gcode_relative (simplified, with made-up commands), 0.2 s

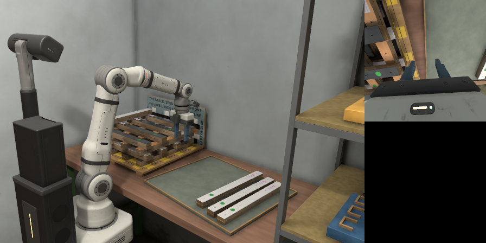R 502 -96 165, -1 0 -100, -17 -98 0, 52. Base. Camera -692 -918 694, 79 54 -30, 57 -82 2

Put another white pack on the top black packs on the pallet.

G91 G1 X-8.1 Y-45.7 Z-8.6 A0.4 B-0.1 C-0.5 S52.1
